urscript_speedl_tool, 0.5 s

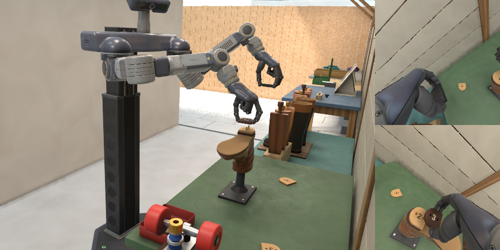R 229 297 1134, 2 100 -1, 88 -3 -47, 46, tips 14 17 124, 24 78 125, 6 78 125, -10 43 56, -22 42 51. L 344 194 1331, 1 100 -1, -88 1 47, 44, tips 15 -17 124, 23 -76 125, 6 -76 125, -10 -43 56, -22 -42 51. Base. Camera 599, 1 28 96, 100 -4 0

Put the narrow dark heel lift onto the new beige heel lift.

speedl(in_tool([0.049, -0.002, 0.025, 0.01, -0.01, 0.01]), a=5) # right
rq_move(172) # right
set_thumb([0.000, 0.000, 0.000]) # right
set_index([0.000, 0.000, 0.000]) # right
set_middle([0.000, 0.000, 0.000]) # right
set_ring([0.000, 0.000, 0.000]) # right
set_little([0.000, 0.000, 0.000]) # right
speedl(in_tool([0.000, 0.000, 0.000, 0.00, 0.00, 0.00]), a=5) # left
rq_move(176) # left
set_thumb([0.000, 0.000, 0.000]) # left
set_index([0.000, 0.000, 0.000]) # left
set_middle([0.000, 0.000, 0.000]) # left
set_ring([0.000, 0.000, 0.000]) # left
set_little([0.000, 0.000, 0.000]) # left
set_base([0.000, 0.000, 0.000])
